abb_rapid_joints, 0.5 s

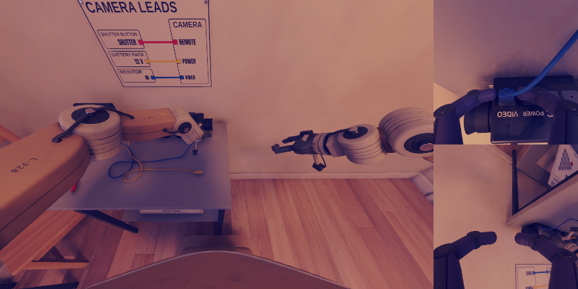R joints 66 62 -65 129 -56 -31 19, 450 -233 154, 61 35 -71, -50 86 0, 24, tips 0 -21 130, 0 20 131. L joints 82 0 -108 56 -46 -32 52, 605 86 31, 64 0 -77, -1 100 0, 26, tips 0 23 130, 0 -20 130. Torso joints 429. Base. Head 0 50. Camera 106 -2 564, 64 0 -77, 0 -100 0
T_ROB_R: MoveAbsJ [65.8,61.8,-65.3,128.8,-56.2,-30.7,19.4], vmax, fine, tool0;
T_ROB_R: g_MoveTo 24.1;
T_ROB_R: Set_thumb [0.0,-20.6,129.9];
T_ROB_R: Set_index [0.0,20.1,130.7];
T_ROB_L: MoveAbsJ [81.7,-0.2,-108.4,56.2,-45.5,-32.4,52.2], vmax, fine, tool0;
T_ROB_L: g_MoveTo 26.0;
T_ROB_L: Set_thumb [0.0,22.6,129.8];
T_ROB_L: Set_index [0.0,-20.0,130.3];
Set_torso [429.4];
Set_base [0.0,0.0,0.0];
Set_head [-0.1,50.0];

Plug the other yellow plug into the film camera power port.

T_ROB_R: g_MoveTo 24.7;
T_ROB_R: Set_thumb [0.0,-20.9,129.9];
T_ROB_R: Set_index [0.0,20.3,130.7];
T_ROB_L: MoveAbsJ [82.8,1.0,-107.3,60.1,-47.9,-34.1,54.1], vmax, fine, tool0;
T_ROB_L: g_MoveTo 29.5;
T_ROB_L: Set_thumb [0.0,23.3,129.5];
T_ROB_L: Set_index [0.0,-23.5,129.9];
Set_base [0.0,-0.2,0.0];
